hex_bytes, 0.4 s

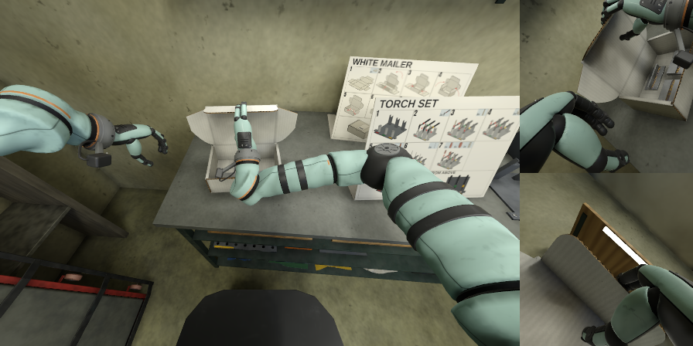R -50 281 427, -5 16 99, -1 -99 16, 43, tips 13 13 105, 17 68 106, 4 68 105. L -260 312 306, 4 100 8, -42 9 -90, 32, tips 13 -17 105, 18 -61 106, 3 -61 105. Base. Head 0 43. Camera 489, 0 78 63, 100 0 0

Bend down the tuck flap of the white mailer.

7F968C79A800800800A528008008008057F07F77FD7E88058008008008008008009C4800800800800800800800800800800800800800800
